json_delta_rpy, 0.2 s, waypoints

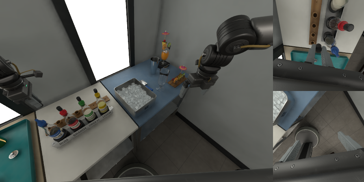R 450 -310 281, 0 0 -100, 9 -100 0, 110. L 440 465 268, 1 0 -100, -86 -52 -1, 18. Base. Camera 129 -4 667, 68 -4 -74, -5 -100 0

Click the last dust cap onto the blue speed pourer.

{"right": {"position": {"x": -0.6, "y": 0.0, "z": 0.4}, "rotation": {"roll": -0.2, "pitch": -0.3, "yaw": -0.2}}, "left": {"position": {"x": -72.5, "y": -17.3, "z": 9.7}, "rotation": {"roll": -0.1, "pitch": 0.4, "yaw": 0.0}, "grip": 0.00}, "base": {"forward": 0.3, "left": 0.0, "turn_left": 0.0}}
